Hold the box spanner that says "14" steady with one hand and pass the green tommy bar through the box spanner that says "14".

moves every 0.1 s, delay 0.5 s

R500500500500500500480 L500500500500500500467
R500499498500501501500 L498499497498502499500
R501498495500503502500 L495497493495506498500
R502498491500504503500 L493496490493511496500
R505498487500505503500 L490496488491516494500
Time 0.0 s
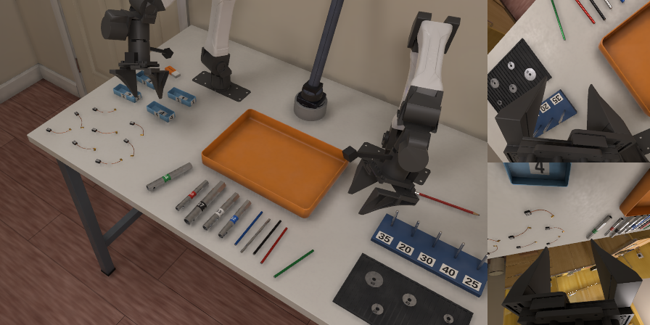C547 R436711509500584445594482472075 L567712416466589471487526596075

R506502485501505502500 L488496488489518493500
R506506484502506500500 L488497488489519493500
R505505483502506500500 L488497489489519493500
R504501481501506501500 L488498489489519493500
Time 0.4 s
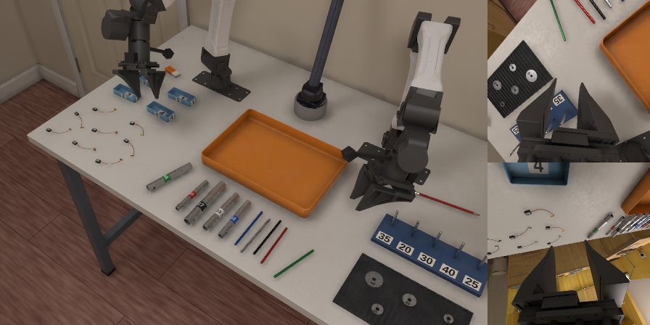C547 R436711508498584445594482469055 L566712416466589470491529595042

R503500481501506502500 L488498490489519493500
R503499480500506503500 L488499489490519493500
R502498479500506503500 L488499489490519493500
R503498478499506503500 L487499489489519493500
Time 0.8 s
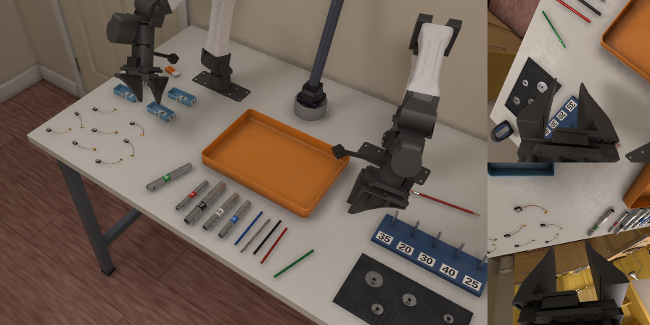C547 R438711502493584447592484463055 L562712413466589468516539591042

R504499479500506502500 L487499489489519494500
R504499479500506502500 L487499489489519494500
R504500479500506502500 L488500489489519493500
R504500479499506502500 L488500489489519493500
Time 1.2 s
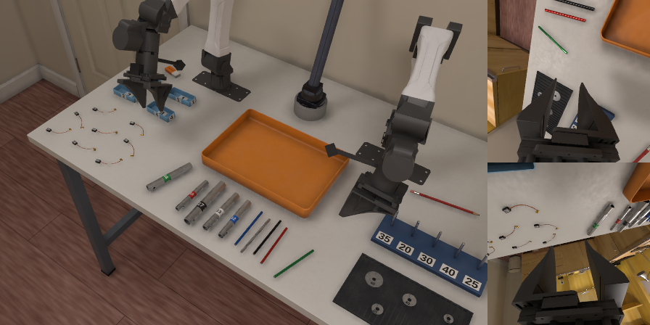C547 R441712497488585449589486456055 L558712410466588466542546578042

R504500479499506502500 L488501489490519493500
R504500479500506502500 L488501489490519493500
R504500479500506502500 L488501490489519493500
R504501479499506502500 L488502490489519493500
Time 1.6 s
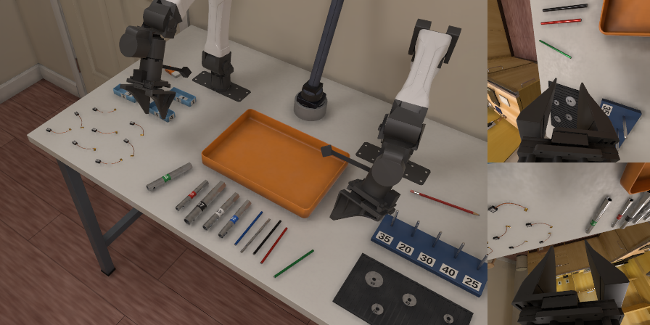C547 R443712489483586452585489449055 L554713407464586464565551556042

R504502480499506502500 L488503490489519493500
R504502480500506502500 L487504489490519494500
R505502479500506502500 L487504490490519494500
R505503479499506502500 L488505490489519493500
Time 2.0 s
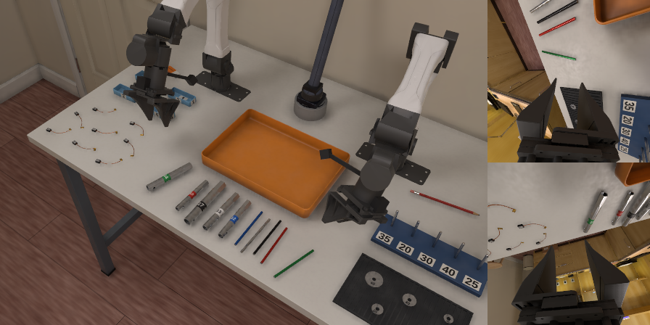C547 R446713484479586454582490443055 L550714405463585464580549535042

R505505480500506502500 L488506491489519493500
R505505481500506502500 L488506491490519494500
R505505480500506502500 L488506491490519494500
R506505481499506502500 L488506491489519493500
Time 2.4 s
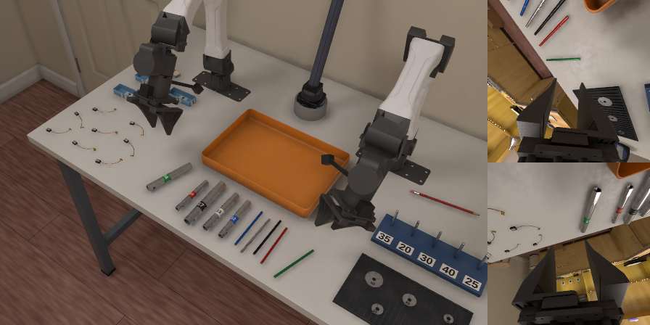C547 R448715478474587457577492437055 L546716403461584463589545508042

R505507481500506502500 L489507492489520493500
R505508483500506502500 L490508491490519494500
R504509484500506502500 L492511494491519494500
R505510485500505502500 L492515499492520494500
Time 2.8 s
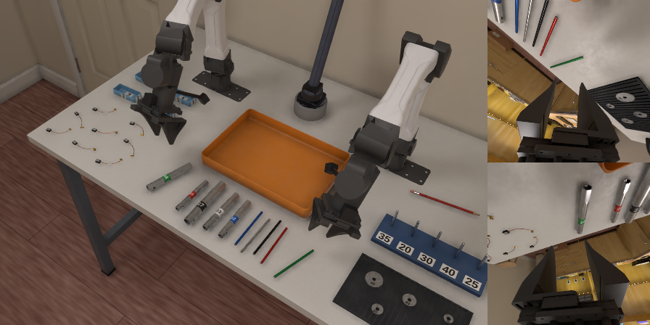C547 R450717472469587461572495431055 L543719401459583463591535477042

R504512484500505502500 L492516501492521494500
R504513484499506502500 L494518502493520494500
R503513486499506501500 L496518502493519493500
R502511487499505501500 L496517502494517494500
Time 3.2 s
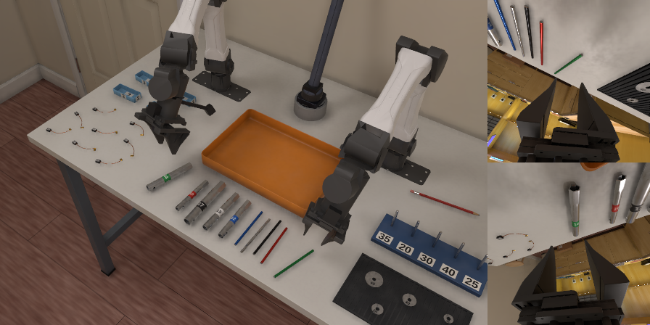C547 R453721467465587465566497425055 L540723399457583464584522451042

R501509488499504502500 L496515502495514495500
R501507490499503502500 L497512502497511496500
R501505492499502501500 L498510502498508497500
R500503493499502501500 L498508502499505498500
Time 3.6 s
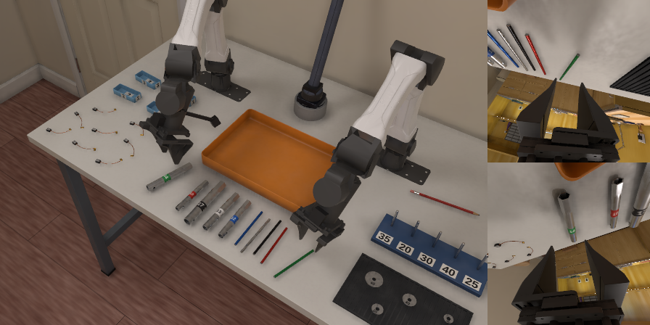C547 R454725464461587468562499421055 L538727399455582465572511432042

hold
hold
R500503494499500500483 L499507502500502500483
R499514496501499499500 L498513501500501500500
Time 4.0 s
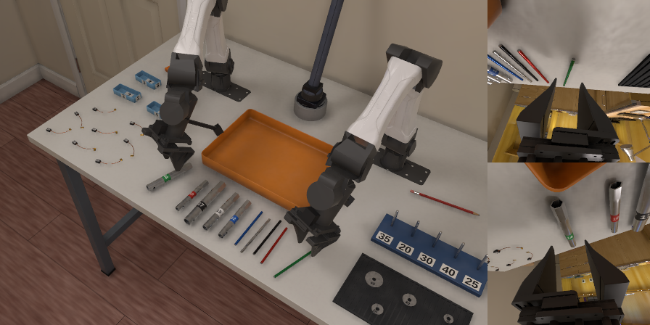C547 R455729462459587471558500419055 L538730398454582467561502421042

R498526498503497498500 L497519500500500500500
R498530499503497497500 L497521501500500501500
R497528502503498498500 L497519502
R497522503 L497516503
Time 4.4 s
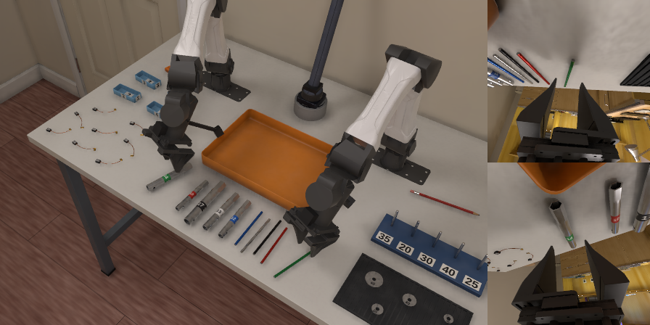C547 R455729462459587471558500418055 L537730398454582467559500419042

R498517503 L497513502
L499510503
R499509502501500499462 L499509503502500500475
hold
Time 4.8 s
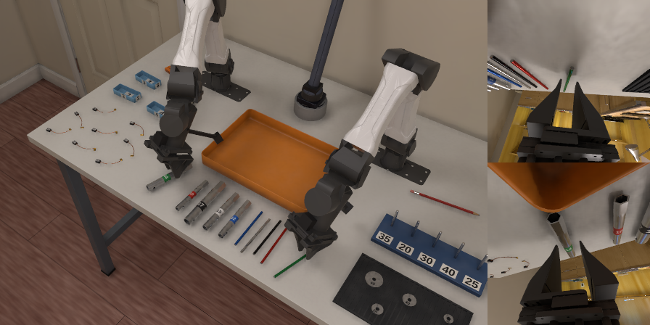C547 R454737461462588472560501420038 L537736398453581466559500419025

hold
hold
hold
hold
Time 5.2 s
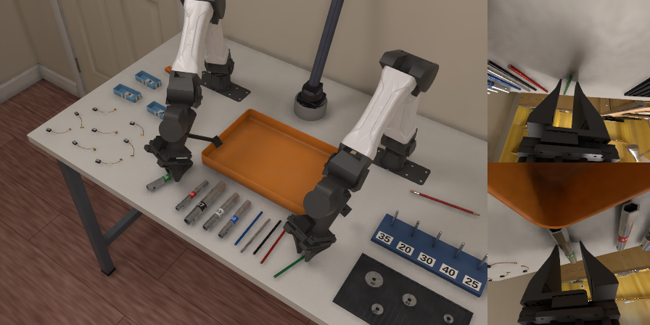C547 R454739461461588473560502420027 L536737398453581466559500419019

R501493496498499499500 L498495500500502501500
R500476493496499499500 L497481498499504501500
R500463494 L494470503500507502500
R499454493495499500500 L490460508500508503500
R499459492493494501500 L488456512500509504500
R501469492492489500500 L488458516500509504500
R503476493493484500500 L488465522501509503500
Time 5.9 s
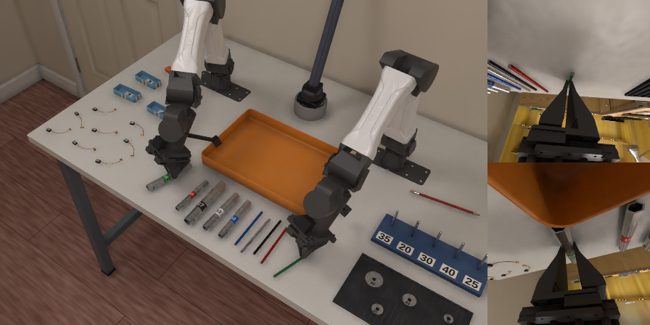C547 R454739462461588474560503420017 L536737398452581467558500419005

R506479493493482500500 L488471527502509502500
R511481492493480500500 L487475530503509503500
R514483490493479500500 L487477531503509503500
R514484488493479500500 L486478531503508503500
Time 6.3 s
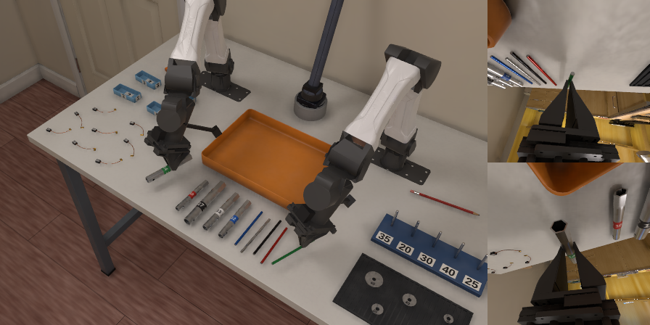C547 R454729462463588471564501423017 L535726402450582474550504414005

R516485487492479500500 L484480531502508503500
R519486486492479500500 L483482531502508503500
R520488486492478499500 L482485531503508503500
R519494486493478499500 L481491531504508502500
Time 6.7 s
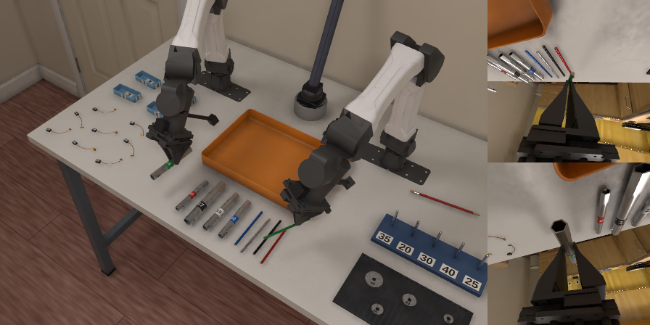C547 R458723459473587458581496441017 L531719413446583484541509409005

R518499486494479499500 L480496531505508501500
R518497483493479499500 L478497530505508501500
R518495480492479499500 L476497528505508501500
R519495480492479499500 L475499522504508500500
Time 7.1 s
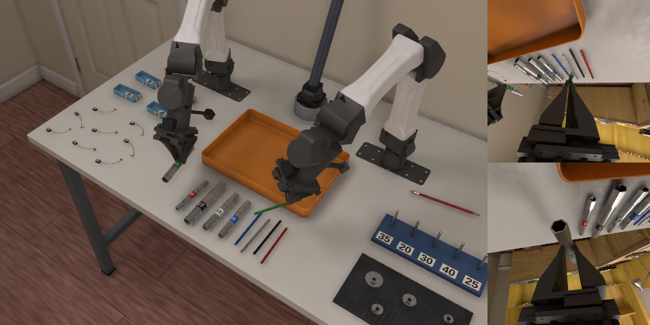C547 R464721456487585449593493465017 L526715424445583493531513406005

R519496481492479500500 L476500514503508500500
R516495483492482500500 L478500506502504499500
R512494485493486500500 L482500501501501499500
R507493487494492500500 L486500500
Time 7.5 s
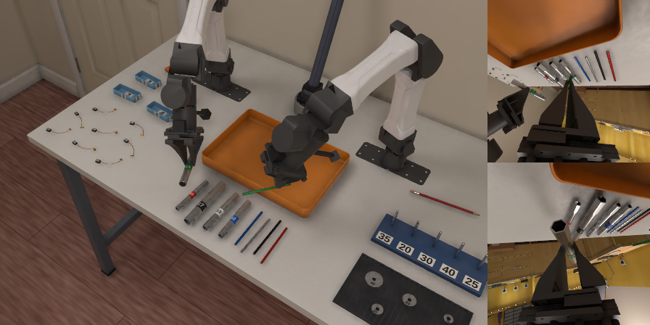C547 R469720453502582443599490488017 L521714434444583501523517404005

R504493488 L491500500
hold
hold
hold
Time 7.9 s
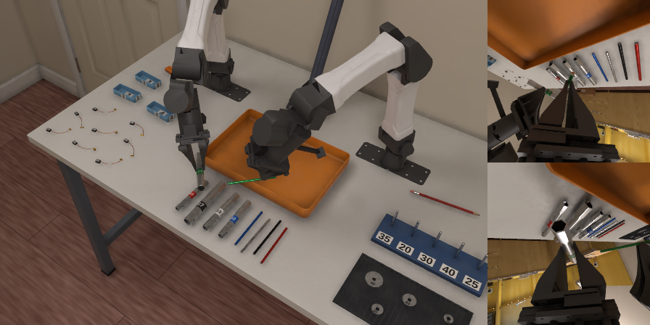C547 R476721449518579441598488514017 L512714440444582509514520403005

L495503501502498501500
L492506502504497503500
L489506505505497505500
L490506508505498504500
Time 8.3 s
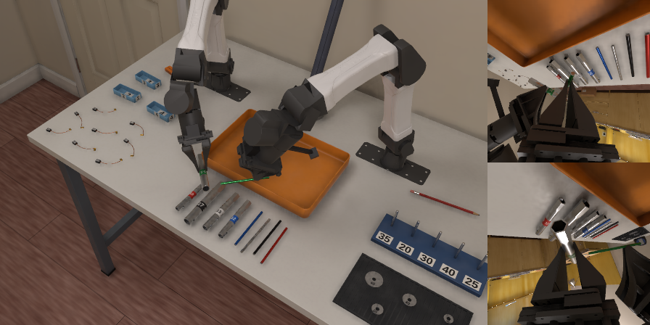C547 R477721448521578441597489520017 L509714439444582509514520403005

L492504504
L493500501501499500500
L493499501
hold
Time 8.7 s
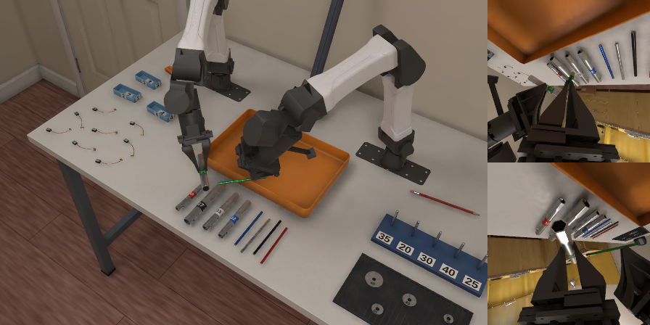C547 R477721448521578441597489520017 L507714439441580509516523404005

L494498500
hold
hold
L497499501
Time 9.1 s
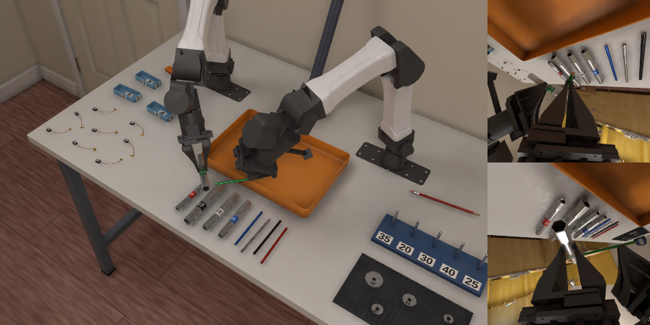C547 R477721448521578441597489520017 L505714440440579510517525405005

hold
hold
hold
hold
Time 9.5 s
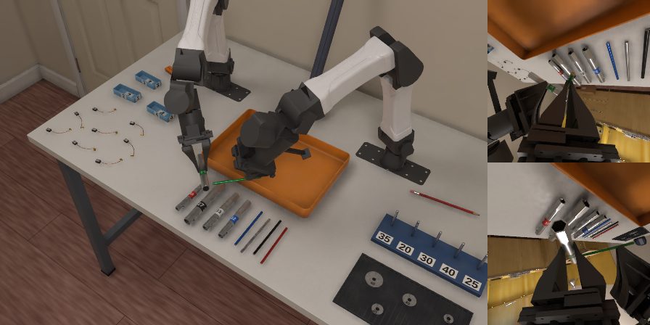C547 R477721448521578441597489520017 L504714440439579510517525405005

hold
L496499500
L494498499500500501500
L493498499
L492498499
L492499499
L493499499500500501500
L493500499
L492500498
L491500498
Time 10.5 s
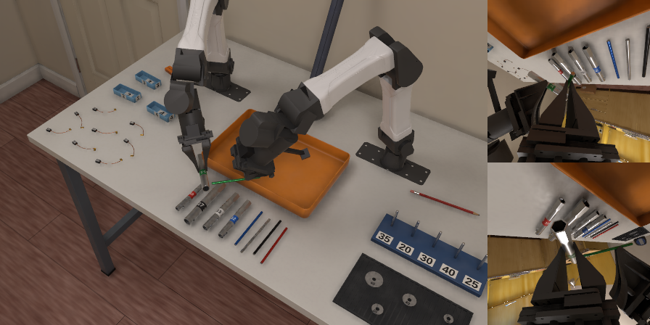C547 R477721448521578441597489520017 L503714440439578510517525405005

L491499499
L491499499
L491499499
L493499499
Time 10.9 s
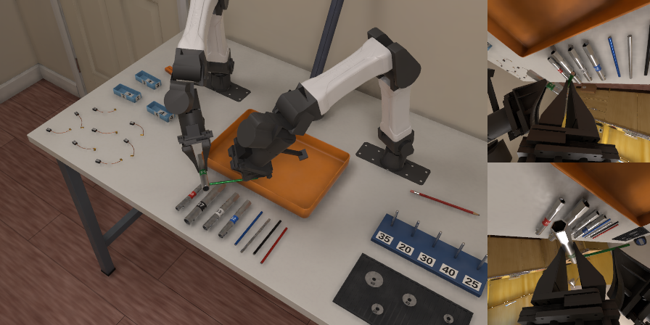C547 R477721448521578441597489520017 L502714439439578510517525405005

hold
hold
L494499499
L491499499
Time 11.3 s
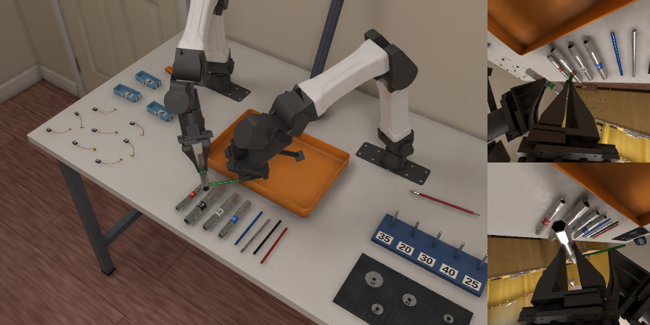C547 R477721448521578441597489520017 L500714439438578510516525405005

L488499498
L487498498
L483498498500500501500
L481498499501501502500
L478498497500501502500
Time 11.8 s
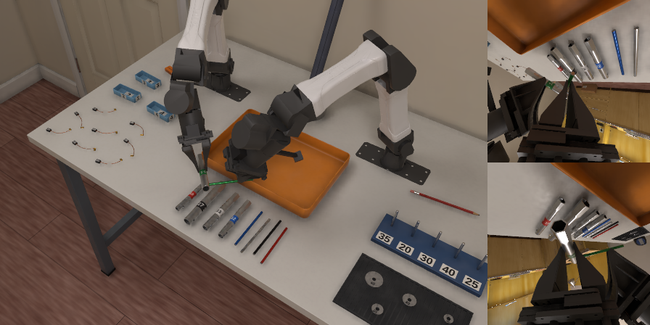C547 R477721448521578441597489520017 L499714438438578510516525405005

L476498496499500501500
L475499495
L478499496
L485499497
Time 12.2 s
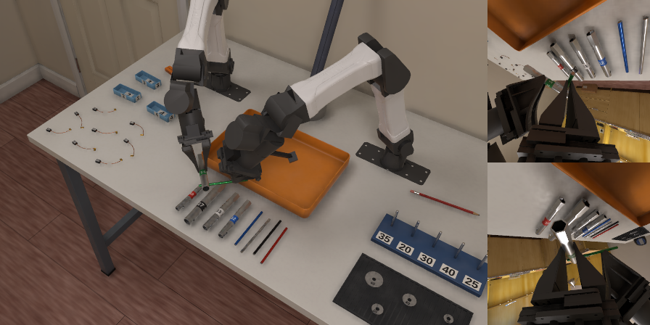C547 R477721448521578441597489520017 L495714438438578510516526405005

L490500498
hold
hold
hold
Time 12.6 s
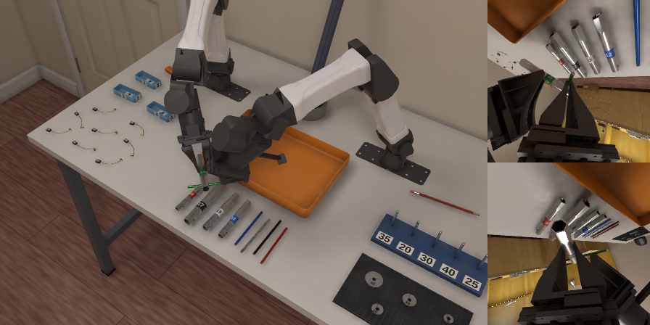C547 R477721448521578441597489520017 L487714436438578511515526405005

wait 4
L493500498499500501523
hold
hold
hold
L499494499499500501500
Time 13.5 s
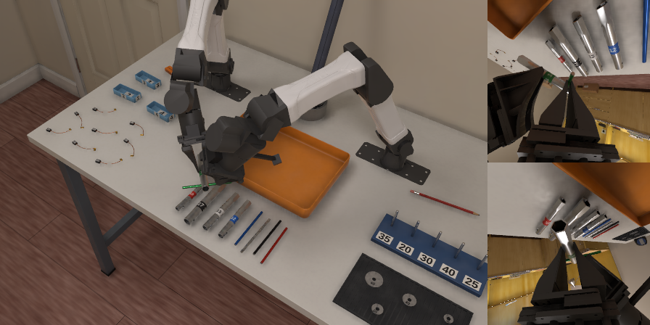C547 R477721448521578441597489520017 L486713436438578511515526405005

L504477498499501503500
R500494493497500500500 L513464499
R493492498497505500500 L526461500499501502500
R486492503498510500500 L536465497499500502500
R480492508500515501500 L541471495
R476491509501518501500 L541480496
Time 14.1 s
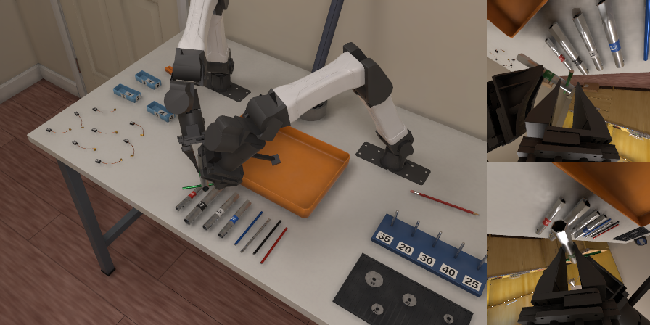C547 R477721448521578441597489520017 L485713435437577510515525404028

R474490508501519501500 L538489499
R475491508500519501500 L532495501
R476494509500518501500 L525497502
R477499510502518501500 L517497501501501500500
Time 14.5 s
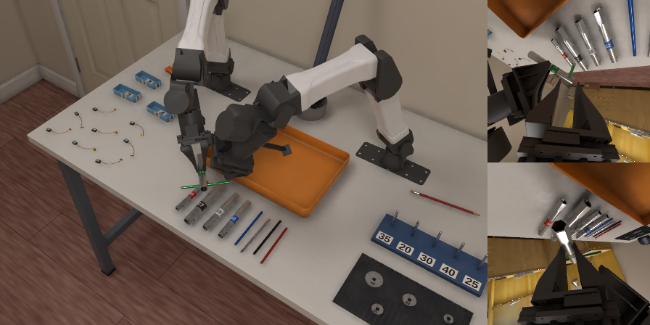C547 R475721449517579441598489514017 L493703435437577511515525404028

R477506510504519500500 L511497502
R477511510504519500500
R477513510504519500500 L505497502
R478515509504519501500
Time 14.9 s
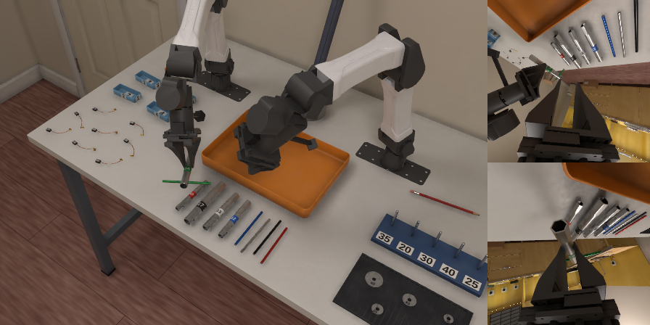C547 R465721453501582442599490487017 L507698433437577510515525404028

R478517506503519501500
R480519505503519501500
R483520504503519501500
R487519501501518502500
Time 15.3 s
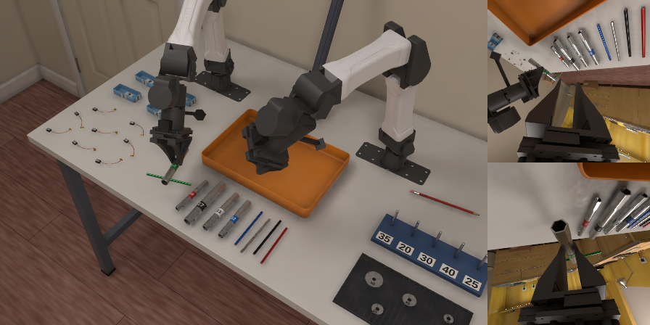C547 R457724457488585448593491464017 L510698433437577511514525404028

R490515495500516502500
R493515494499513502500
R497519497500508501500
R500518499
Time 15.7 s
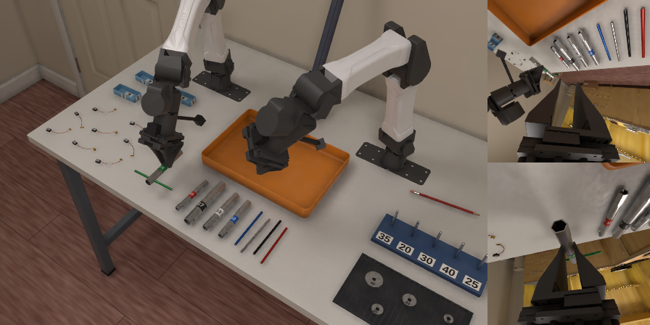C547 R450730460475587457581495442017 L510698433437577511515525404028

R501514499499501501500
R501509497
hold
hold
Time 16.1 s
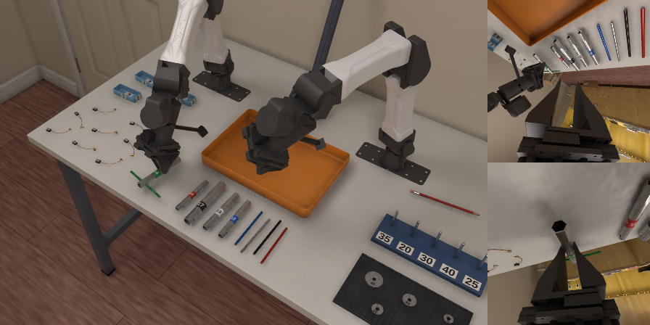C547 R447736461467588466569498428017 L510698433437577511515525404028

R502509499500500500519
hold
hold
R499510504
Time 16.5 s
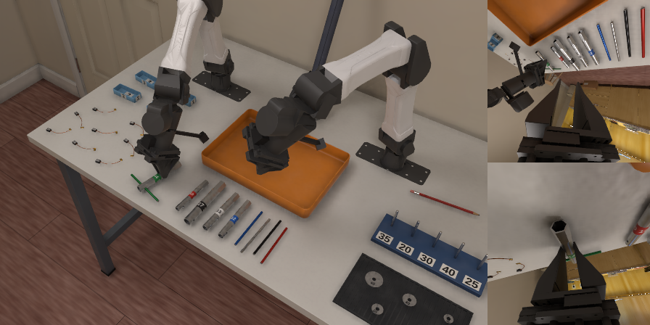C547 R447739461466588465568498427017 L510698433437577511515525404028

R499499503501501501500
R500477500499501501500
R500454502498501502500
R502433504
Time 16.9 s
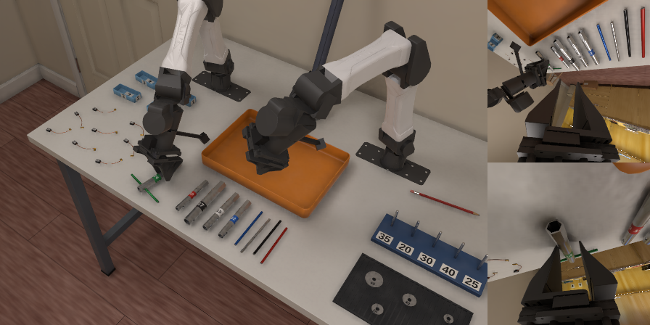C547 R448739460467587464569496428036 L510698433437577511515525404028

R505429505
R508438507
R508457508
R506477506
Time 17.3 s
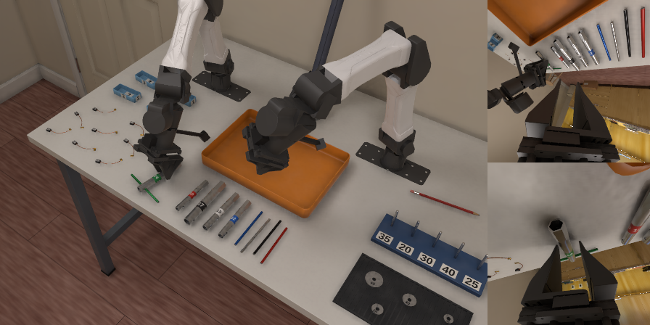C547 R449734462467588465569497428036 L510698433437577511515525404028

R503489503
hold
hold
hold
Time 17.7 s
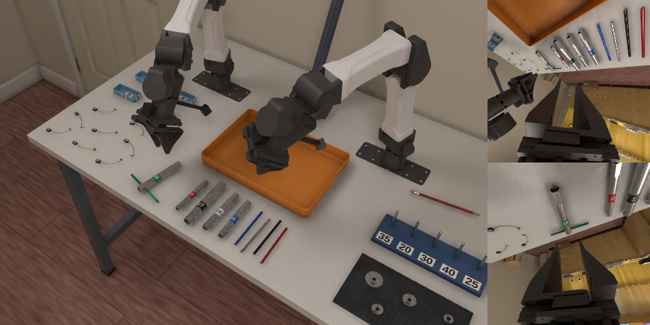C547 R451713464466586462569496428036 L510698433437577511515525404028

hold
hold
hold
hold
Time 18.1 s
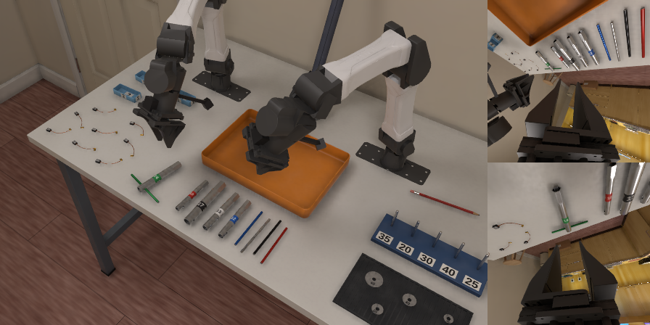C547 R451712465466587463569496428036 L510698433437577511515525404028

hold
hold
hold
hold
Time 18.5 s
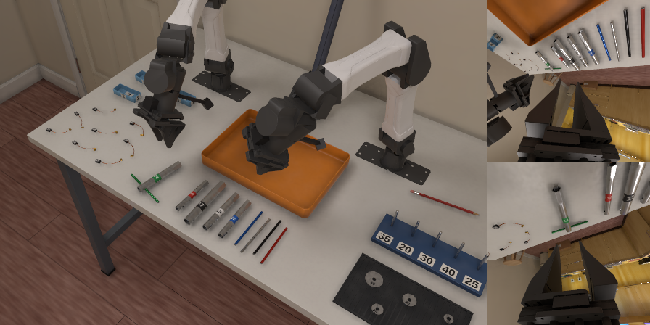C547 R451712465466587463569496428036 L510698433437577511515525404028

hold
hold
hold
hold
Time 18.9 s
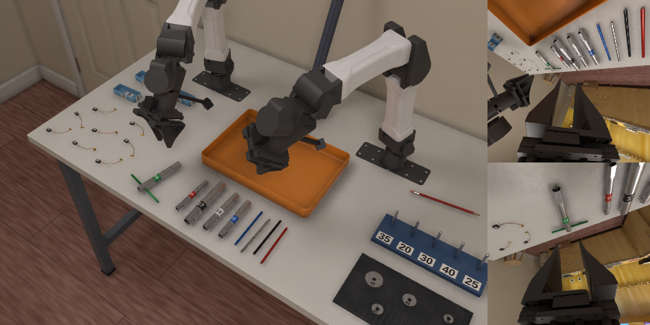C547 R451712465466587463569496428036 L510698433437577511515525404028

done
